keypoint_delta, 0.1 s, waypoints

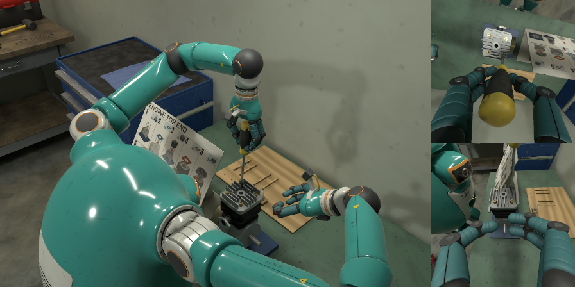R 172 729 729, -59 56 58, 71 1 70, 16, tips 0 -17 129, 12 16 130, -12 16 131. L 80 644 869, 1 100 1, -75 0 66, 17, tips 0 16 144, 12 -18 146, -12 -18 146. Base. Camera 1017, 0 60 80, 100 0 0

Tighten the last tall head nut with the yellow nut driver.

R500501500497499496504500502t500499500i500500500m500500500 L500500500511500489488500509t500495498i500504499m500504499 B501501500
